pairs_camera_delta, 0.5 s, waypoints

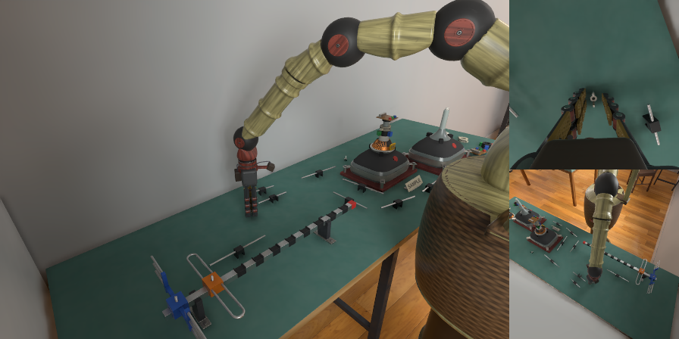R -15 143 1120, 5 88 47, -13 -46 88, 34. Base. Camera 1432, -5 -88 -47

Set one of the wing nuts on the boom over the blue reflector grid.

position x=+0 y=+3 z=+2 rotation rx=+0.1 ry=-0.1 rz=+0.2 grip=-25 | base forward=+0 left=+0 turn_left=+0.0
